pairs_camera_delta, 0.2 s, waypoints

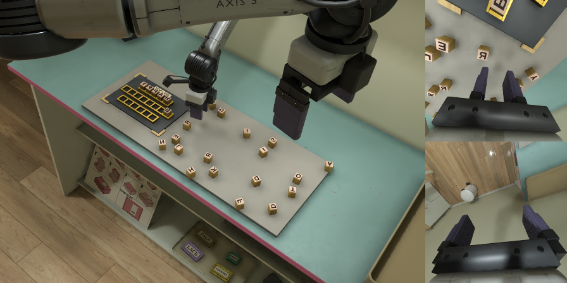R 128 -45 587, -6 67 74, 74 -46 48, 94. L -42 -95 1451, -6 67 74, 39 -66 64, 31. Base. Camera 1082, 6 -67 -74

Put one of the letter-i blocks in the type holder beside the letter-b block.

R: position x=+0 y=+0 z=+0 | L: position x=+59 y=+15 z=-9 rotation rx=+0.7 ry=-7.4 rz=-8.1
